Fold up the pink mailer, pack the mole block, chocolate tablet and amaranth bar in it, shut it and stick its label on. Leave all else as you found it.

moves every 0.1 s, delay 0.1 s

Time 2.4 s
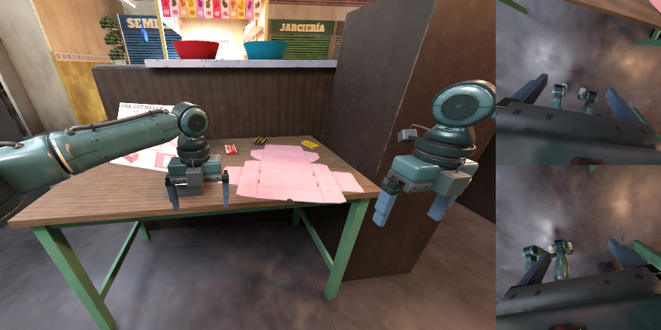C527 R576566320501600500599499512110e620507260 L471578346501600500599499512110e414532296 E493527

hold
E501510
E503535
E505565
E506586
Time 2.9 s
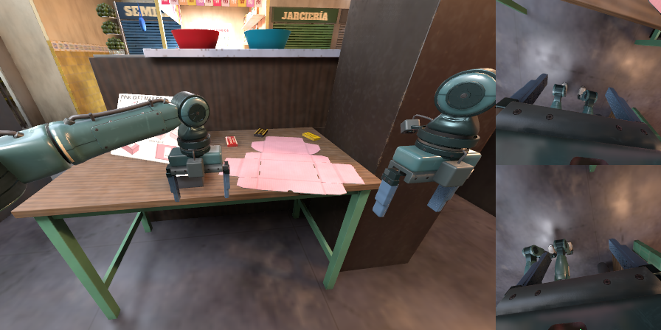C533 R577563320501600500599499511110e620504260 L472575347501600500599499511110e415530298 E493533

E506587
E505564
hold
hold
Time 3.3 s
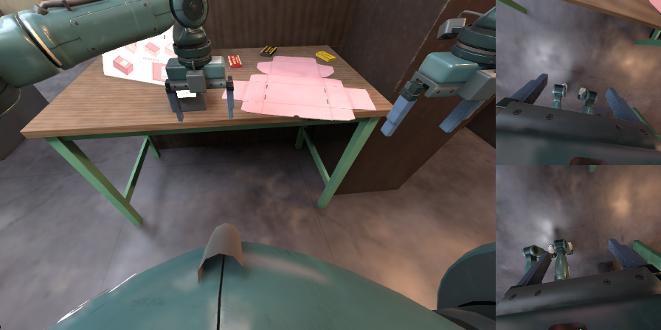C551 R579557322501600500600499509110e621498260 L475569350501600500600499509110e417523303 E495551

hold
hold
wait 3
R500498500 L500498500
R500494500e500494500 L500494500e500494500
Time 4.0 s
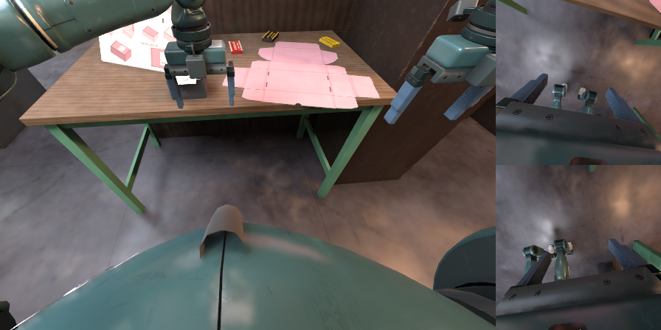C552 R579557322501600500600499509110e621498260 L475568351501600500600499509110e417523303 E495552

R500489500e500488500 L500489500e500488500
R500484500e500482500 L500483500e500483500
R500480500e500480500 L500479500e500480500
R500474500e500477500 L500475500e500477500
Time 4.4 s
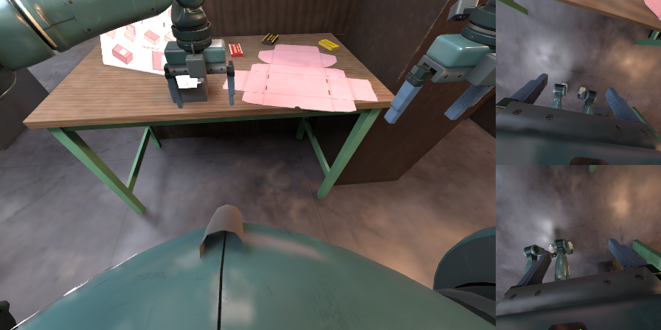C552 R579557322501600500600499509110e620496260 L475568351501600500600499509110e417522303 E495552

R500471500e499476499 L500472500e501475500
R500476500e500478500 L500476500e500477500
R500479500e500478500 L500478500e500478500
R500479500e500478500 L500479500e500478500
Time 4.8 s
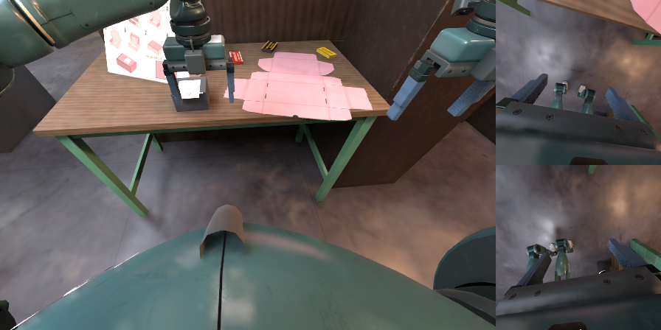C552 R579555322501600500600499509110e620496260 L475567351501600500600499509110e417521303 E495552

R500477500e500478500 L500478500e500478500
R500477500e500478500 L500478500e500478500
R500479500e500478500 L500479500e500478500
R500479500e500478500 L500479500e500479500
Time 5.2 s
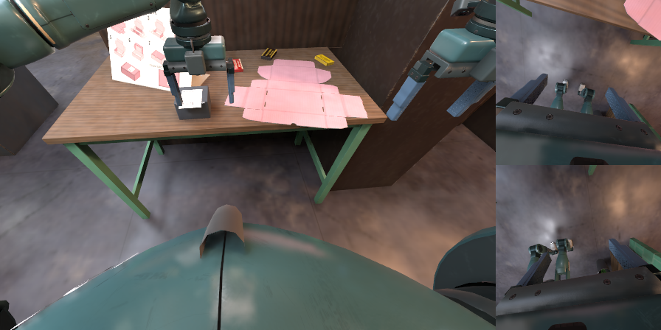C552 R579555322501600500600499509110e620496260 L475567351501600500600499509110e417521303 E495552

R500479500e500478500 L500478500e500479500
R500478500e500478500 L500478500e500478500
R500478500e500478500 L500478500e500478500
R500479500e500479500 L500479500e500478500
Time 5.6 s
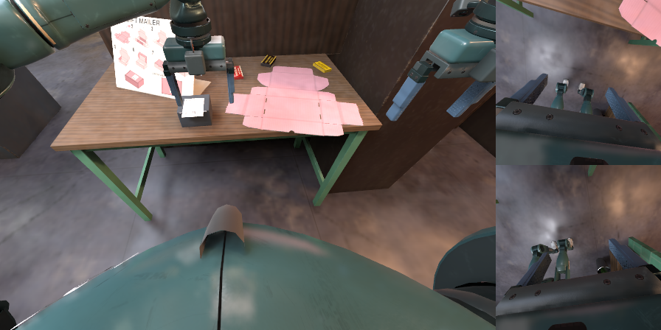C552 R579555322501600500600499509110e620496260 L475567351501600500600499509110e417521303 E495552

R500480500e500480500 L500480500e500479500
R500481500e500480500 L500480500e500480500
R500480500e500480500 L500480500e500480500
R500480500e500480500 L500480500e500480500
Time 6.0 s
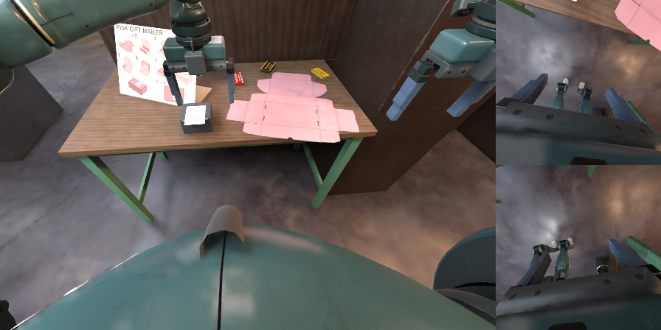C552 R579555322501600500600499509110e620496260 L475567351501600500600499509110e417521303 E495552

R500479500e500480500 L500480500e500480500
R500481500e500480500 L500481500e500481500
R500484500e501481501 L500484500e500482500
R500490500e501485501 L500489500e499486500
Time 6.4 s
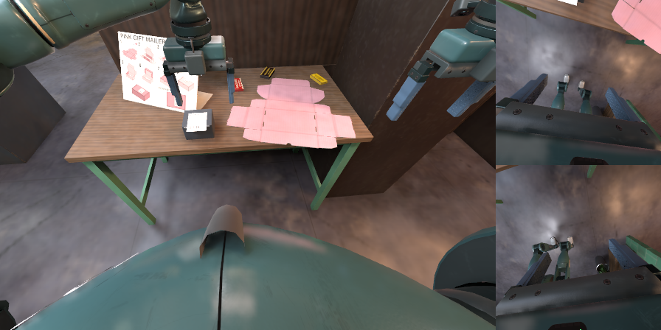C552 R579555322501600500600499509110e620496260 L475567351501600500600499509110e417521303 E495552

R500496500 Le499493500
R500499500
hold
hold
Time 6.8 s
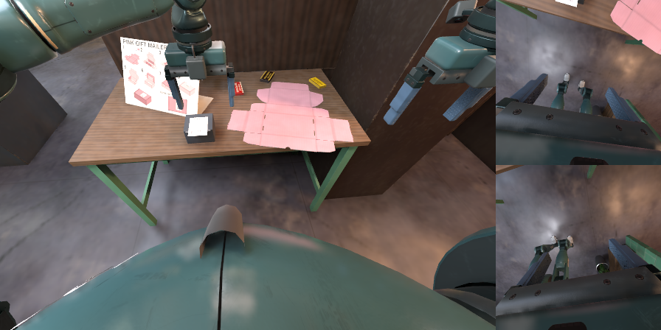C552 R579557322501600500600499509110e621498260 L475569351501600500600499509110e417523303 E495552

hold
hold
R501500500
R504503500
R508507500
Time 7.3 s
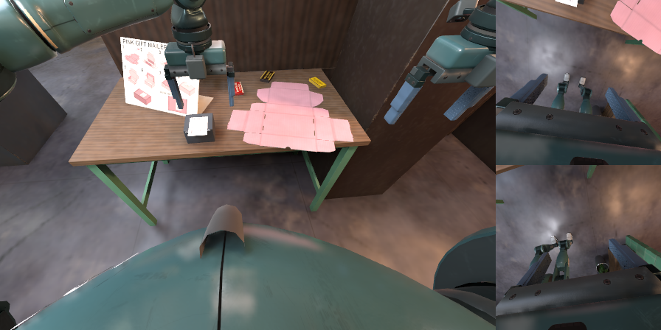C552 R580557322501600500600499509110e621498260 L475569351501600500600499509110e417523303 E495552

R513512499501501500500
R517518498
R519523498e514526494
R520528497e515532494
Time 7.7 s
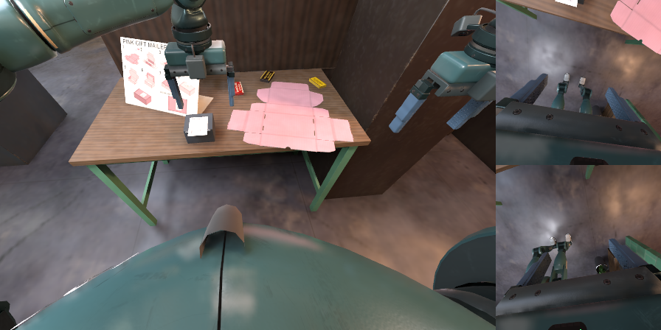C552 R586564322500600501600500508110e625506258 L475569351501600500600499509110e417523303 E495552

R520534496e515537492
R517539495
R512544494500498500500 L500499500
R506547494501497501500e509549493
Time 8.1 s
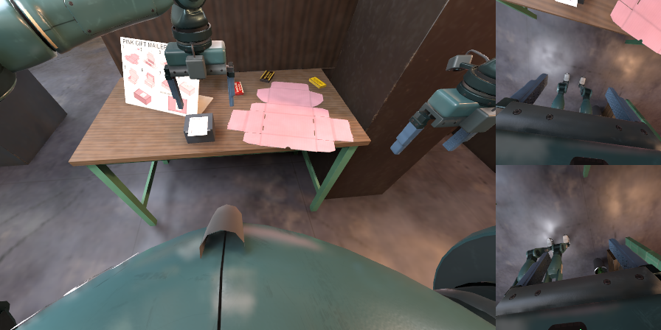C552 R593580320500600501600500509110e631522255 L475568351501600500600499509110e417523303 E495552

R499551494501495501500e506558495 Le500499500
R490551495501494501500e501559498 Le500500500
R481552496501492502500e496559500
R471549497502490502500e491557503
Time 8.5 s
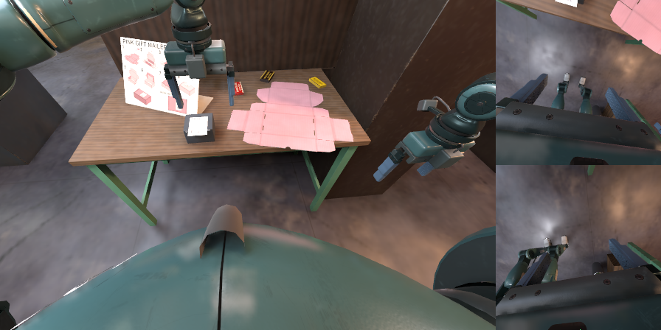C552 R590602318497600503598502518110e632546253 L475568351501600500600499509110e417523303 E495552

R463546499503489502500e486557505
R455540501505489503500e481555507
R448534502506488503500e477552509
R444527502507487503500e473548511
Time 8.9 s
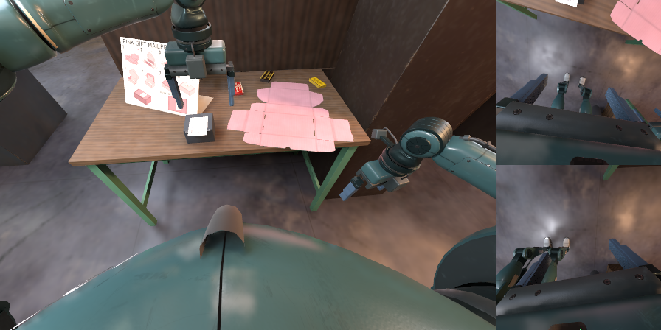C552 R572619319493599508594504534110e624570257 L475568351501600500600499509110e417523303 E495552

R442519503507487504500e471542511
R442513503508487504500e470537512
R443507503509488504500e469533512
R445502503509489504500e470529511
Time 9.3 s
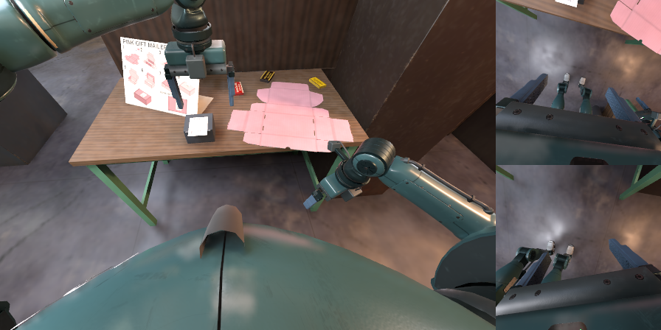C552 R548625320485597517586504551110e611586262 L475568351501600500600499509110e417523303 E495552

R450498502508490504500e472523511
R457496501508492503500e475518509
R464494501507493503500e479514507
R472494500505495502500e483510506
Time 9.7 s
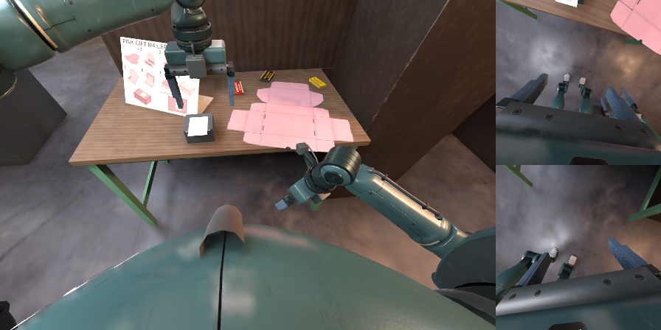C552 R529624321478594526579501562110e600595266 L475568351501600500600499509110e417523303 E495552

R480495500504496502500e488507504
R489497500
R496499500
R499500500
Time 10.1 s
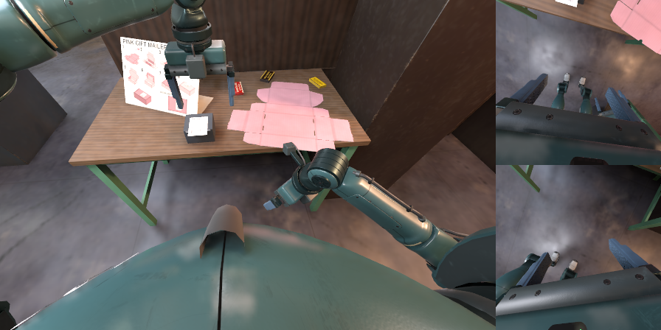C552 R523622321476593529576500565110e597597267 L475568351501600500600499509110e417523303 E495552

hold
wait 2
L500502500500501500500
L502505499500503499500
L503511498500505498500e497513501
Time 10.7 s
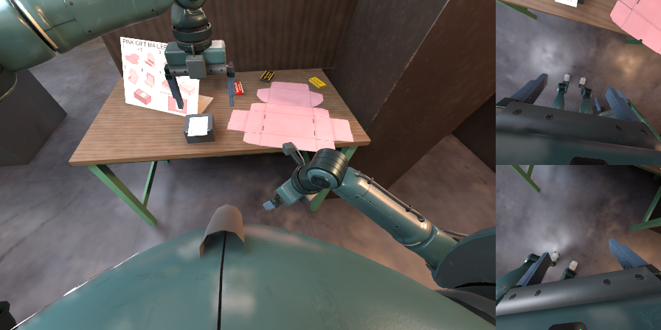C552 R523622321476593528576500565110e597597267 L475569351501600500600499507110e417524303 E495552

L505516498500508498500e497519501
L506521497501510497500e496524501
L508524495501512496500e495529500
L508528494502514495500e494535498
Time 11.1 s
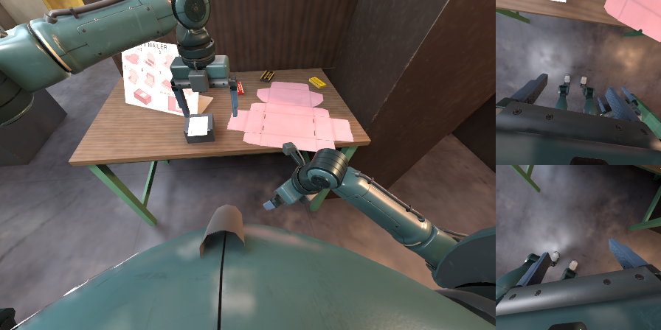C552 R523622321476593528576500565110e597597267 L477577349506600501600494493110e415533304 E495552

L509531494502516494500e495538497
L508531493503516493500e494541494
L507532493505516493500e493546490
L506531492507515493500e493548486
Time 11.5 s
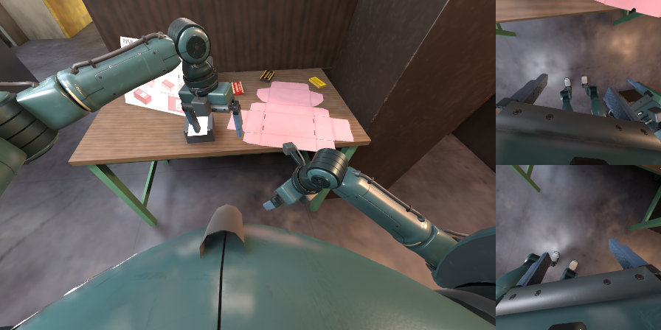C552 R523622321476593528576500565110e597597267 L481590346516599503594486470110e412551301 E495552

L504531492507514493500e494549482
L500530493508513493500e493548478
L496528494509512494500e493546474
L493526494510510495500e494543472
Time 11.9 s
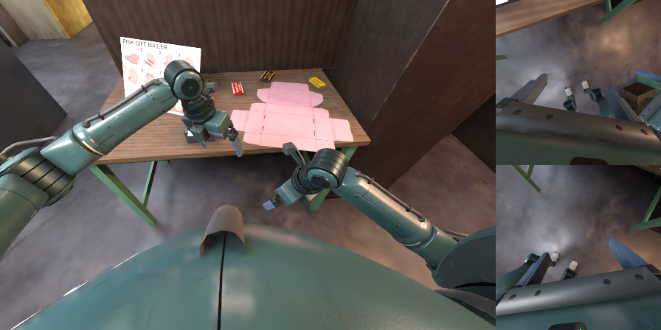C552 R523622321476593528576500565110e597597267 L481603344527596511585482451110e410571292 E495552

L489525494510508497500e494540469
L486524494510506498500e495536468
L483521494509505500500e496531468
L481518494508504501500e496526469
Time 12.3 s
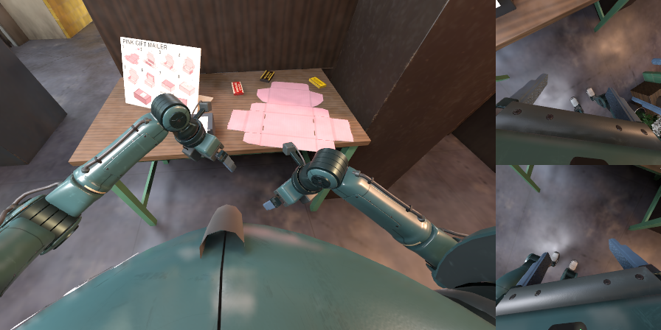C552 R523622321476593528576500565110e597597267 L475613341531593522579487440110e408586279 E495552

L481516494508503502500e496522471
L482515494507502503500e497519473
L483512495506501503500e498515477
L486509496504501502500e498510482
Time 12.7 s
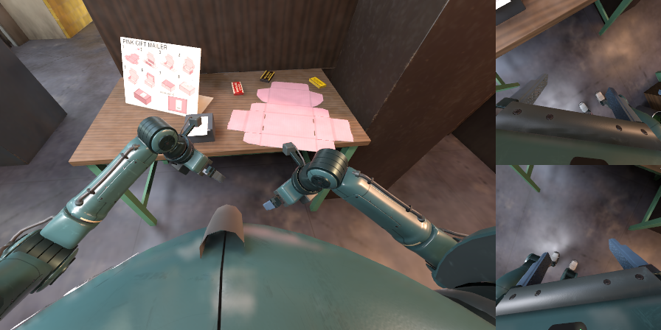C552 R523622321476593528576500565110e597597267 L467619339529591530577496437110e406594268 E495552

L489507496503501502500e498507487
L494504498e499504492
L497502499e500502497
hold
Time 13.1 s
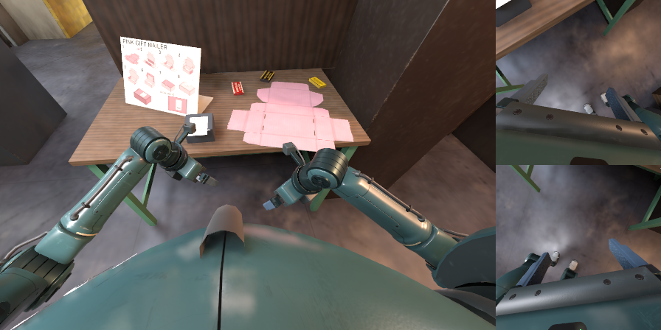C552 R523622321476593528576500565110e597597267 L464621338527591532577500436110e406596264 E495552

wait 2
B501500499
B507499497
B518497494
B529495490
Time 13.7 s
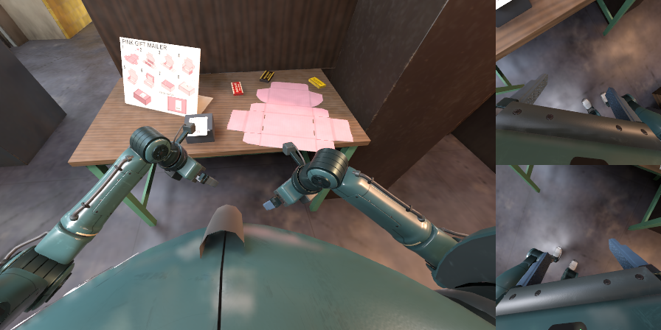C552 R523622321476593529576500565110e597597269 L464621338527591532577500436110e406596266 E495552

B539493486
B547492483
B554490481
B560489479
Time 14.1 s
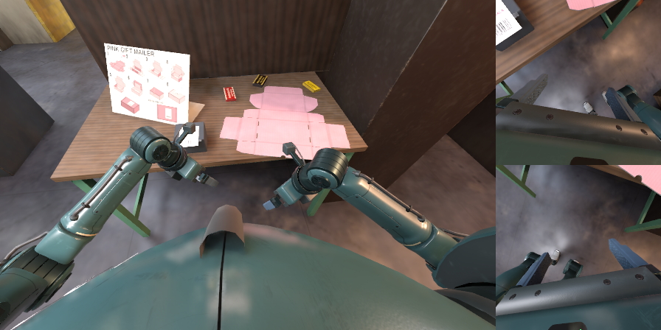C552 R523622321476593529576500565110e597597270 L464621338527591532577500436110e406596268 E495552

B565488476
B567487475
B569487475
B569487475
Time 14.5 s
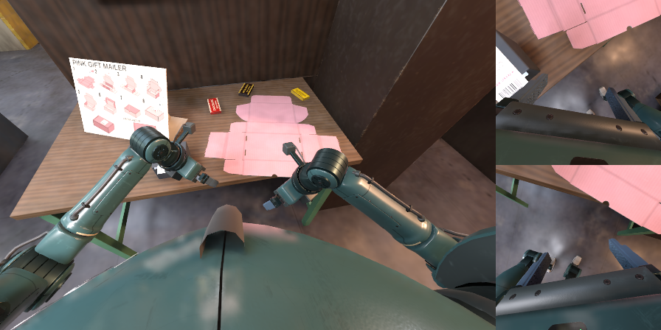C552 R523622321476593528576500565110e597597270 L464621338527591532577500436110e406596269 E495552

B566488476
B562489478
B557490480
B550491482
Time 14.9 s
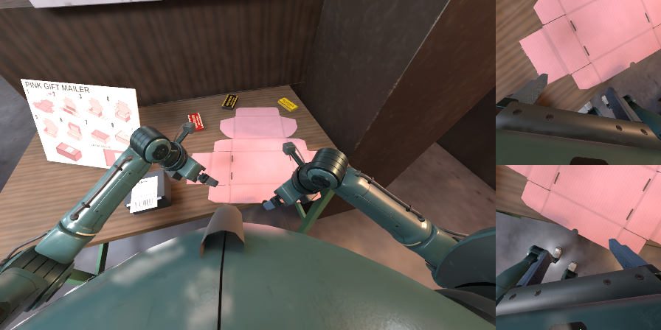C552 R523622321476593528576500565110e597597270 L464621338527591532577500436110e406596267 E495552

B541492484
B533494488
B523496492
B512498496
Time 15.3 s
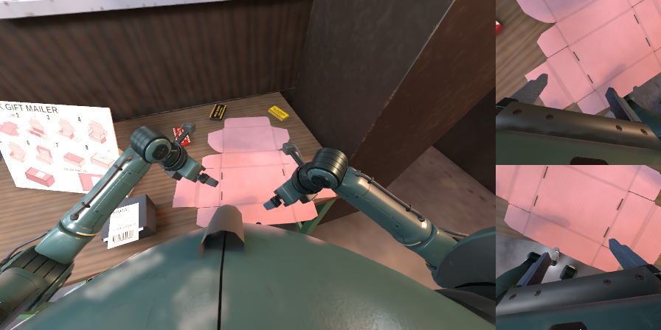C552 R523622321476593528576500565110e597597268 L464621338527591532577499436110e406596265 E495552

hold
hold
hold
hold
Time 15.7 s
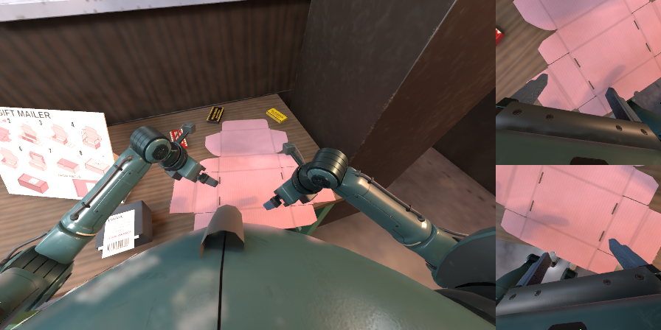C552 R523622321476593528576500565110e597597267 L464621338527591532577500436110e406596264 E495552

hold
hold
R496504493503493501460 L513505505500508499460
R493509486506486502460 L525511510501515498460
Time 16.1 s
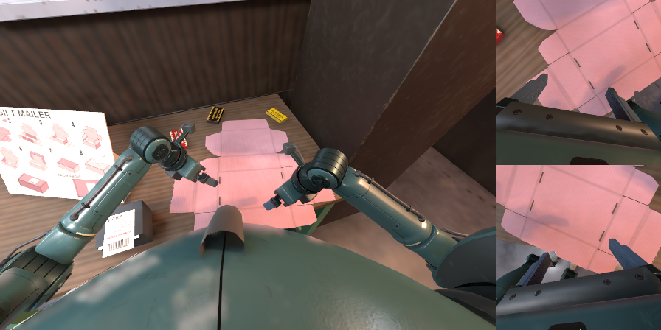C552 R523622321475593529576500565110e597596266 L464621338528591532576499435110e407596265 E495552

R492512482508483502460 L532513512501518498460
R491512482508483502500 L531514512501518498460
R491511482508483502500 L531513512501519498460
R492511483508484502460 L531513512502519498460
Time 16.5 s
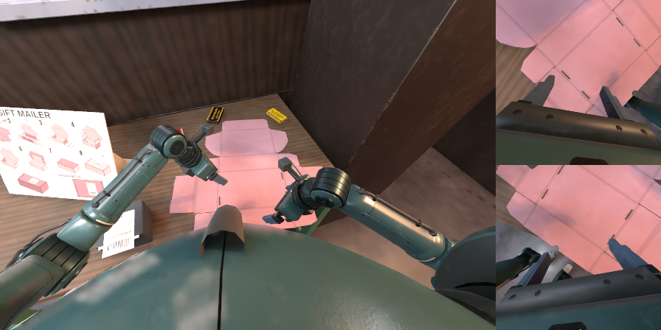C552 R519627313466589532558493581100e603594260 L477627343538589524557498418077e414596272 E495552

R492511482508483503460 L531513512502518498460
R492511482508483503460 L530514512501518498460
R492512483508483502460 L530514512501518498460
R492512483508483502460 L530514512501518498460
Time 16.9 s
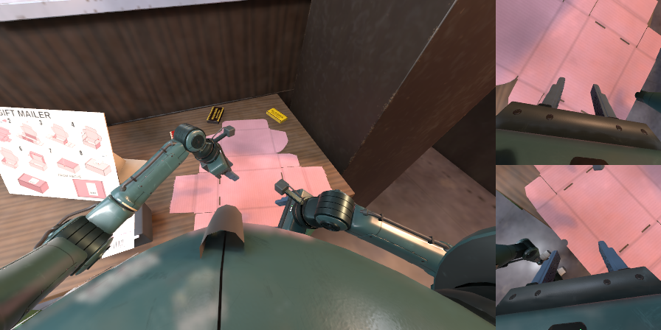C552 R516632306455583532537485592064e608591255 L490633348546588514532499405041e424593280 E495552

R493513484508483502460 L527518510501515499464
R493514485508484502460 L522523508501512499500
R494517487507484502460 L512526504501507499500
R496519490506485502467 L504525502
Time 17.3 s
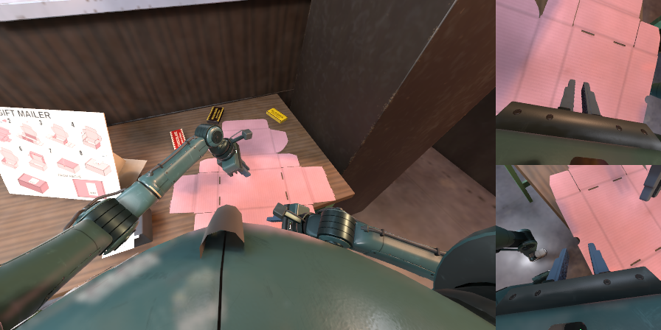C552 R513638299446579529514474596028e611589253 L501641352550587505512499401005e434591285 E495552

R498517495504490502500 L500520501
R499514499502496501500 L500512500
R500513501 L500508500
R499513501500499500500 L500508500
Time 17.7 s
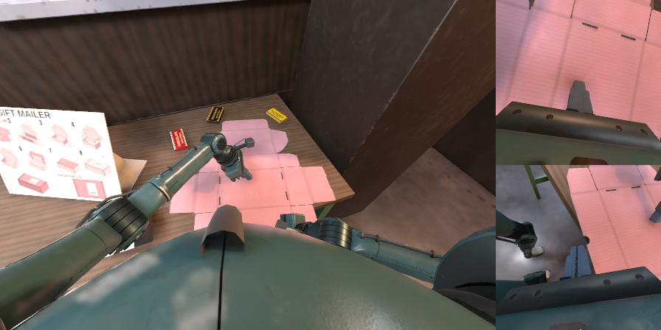C552 R512644298441576527503469595000e612588253 L502648353550586506511500401000e436591285 E495552

R499516503 L500509500
R500517506 L500510500
R501512505
R500505502
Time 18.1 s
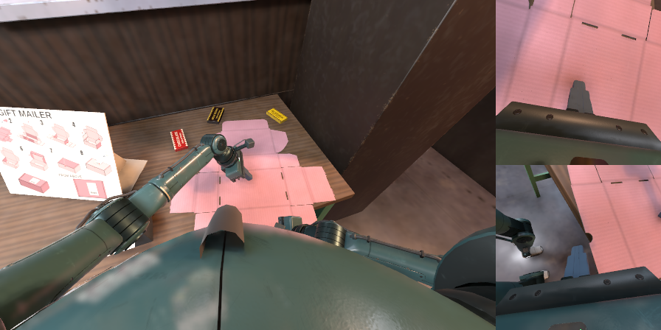C552 R512651300441576526502469595000e610590254 L502648353550586506511500401000e437591285 E495552

hold
hold
R500501508
R500500514
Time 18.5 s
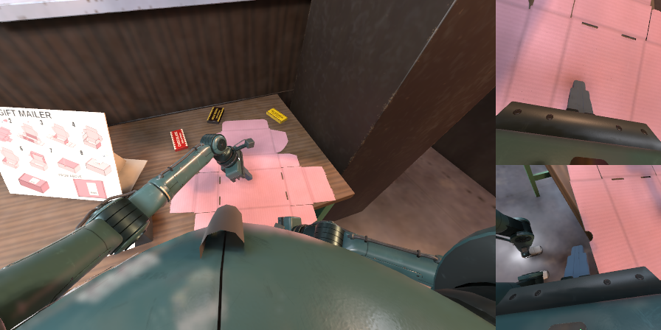C552 R512651300440576526502469595000e610590255 L502648353550586506511500401000e437591286 E495552

R499493513 L500510500
R500485509498500500500
R500478509495501500500
R499474512491501500500
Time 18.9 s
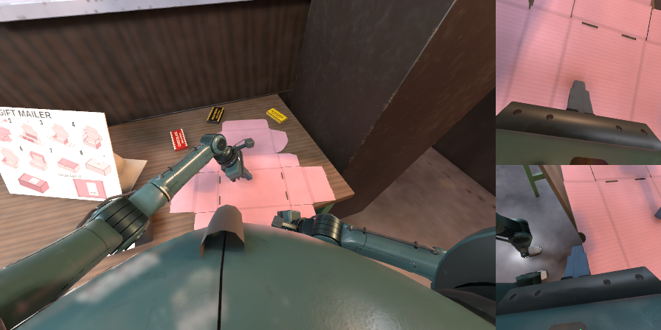C552 R512648304441577524502471596000e610589259 L502648354550586506511501401000e437591286 E495552

R498472518488501499500
R497473523486500499500
R497478529486501500500
R497484533487501500500
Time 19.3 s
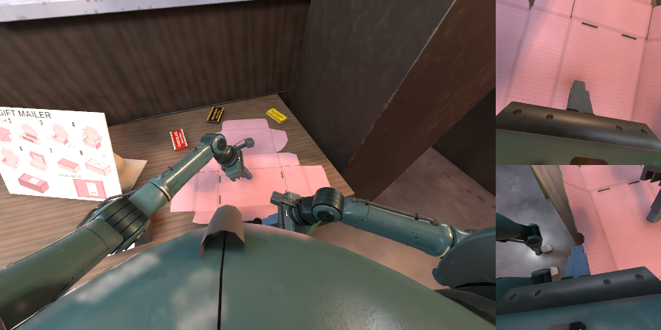C552 R511637309442581509501490600000e608585271 L502648354550586507511502401000e437591286 E495552

R497491536492501499500
R497499537
R500507534
R503507529
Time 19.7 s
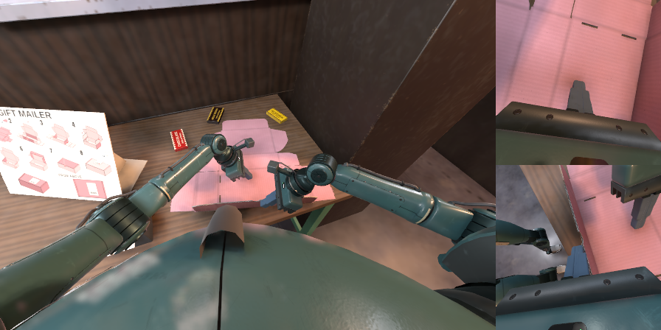C552 R510633321442582500501500600000e603585279 L502648354551586507511502401000e437591285 E495552

R503508523
R502508519
R502508516
R502509515
